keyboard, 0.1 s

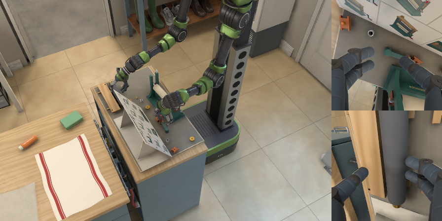R -350 1633 1448, -37 91 -21, 79 42 45, 57, tips 0 -38 146, 12 37 147, -12 36 146. L -45 1544 1134, -4 100 -7, -74 1 67, 38, tips 0 28 146, 12 -27 147, -12 -27 147. Base. Camera 2571, -2 79 62, 100 2 0

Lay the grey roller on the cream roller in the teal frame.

R> f9
